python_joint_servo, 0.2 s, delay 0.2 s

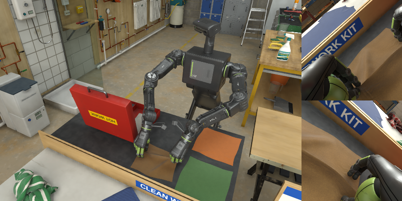R joints 80 9 -103 44 68 -43 45, 696 -78 22, -1 1 -100, 100 9 -1, 43, tips 15 18 124, 23 76 125, 7 76 126, -10 40 66, -22 39 60. L joints 86 21 -108 60 72 -38 48, 680 110 57, 1 -10 -100, -99 13 -2, 0, tips 17 -32 123, 24 -45 124, 5 -42 123, -10 -43 56, -22 -42 51. Torso joints 408. Base. Camera 1428 435 996, -70 -45 -56, -54 84 1
right.servo_j([1.395, 0.158, -1.798, 0.764, 1.184, -0.745, 0.782])
right.gripper.move(0.043)
right.move_thumb(0.015, 0.018, 0.124)
right.move_index(0.023, 0.076, 0.125)
right.move_middle(0.007, 0.076, 0.126)
right.move_ring(-0.010, 0.040, 0.066)
right.move_little(-0.022, 0.039, 0.060)
left.servo_j([1.504, 0.363, -1.881, 1.044, 1.257, -0.666, 0.835])
left.gripper.move(0.000)
left.move_thumb(0.017, -0.032, 0.123)
left.move_index(0.024, -0.045, 0.124)
left.move_middle(0.005, -0.042, 0.123)
left.move_ring(-0.010, -0.043, 0.056)
left.move_little(-0.022, -0.042, 0.051)
torso.move(0.408)
base.move(0.000, 0.000, 0.000)

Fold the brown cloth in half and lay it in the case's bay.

right.servo_j([1.381, 0.155, -1.799, 0.754, 1.170, -0.726, 0.789])
right.gripper.move(0.044)
right.move_thumb(0.015, 0.017, 0.124)
right.move_middle(0.007, 0.076, 0.125)
right.move_ring(-0.010, 0.040, 0.065)
right.move_little(-0.021, 0.039, 0.060)
left.servo_j([1.508, 0.364, -1.878, 1.046, 1.260, -0.671, 0.833])
left.move_thumb(0.017, -0.049, 0.117)
left.move_index(0.020, -0.037, 0.120)
left.move_middle(0.005, -0.036, 0.119)
left.move_ring(-0.011, -0.043, 0.055)
left.move_little(-0.022, -0.041, 0.051)
